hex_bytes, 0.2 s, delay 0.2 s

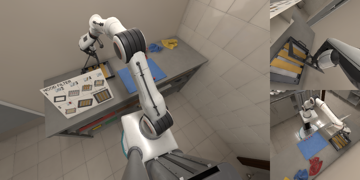R -381 539 679, -9 94 34, -96 0 -27, 0, tips 21 57 177, 24 73 178, 9 64 89, -14 61 80, -31 59 72. Base. Camera 1640, 0 87 50, 100 0 0

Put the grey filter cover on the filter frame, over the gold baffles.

85B6839AD800800800FFF800800800800800800800800800800800800800800800800800800
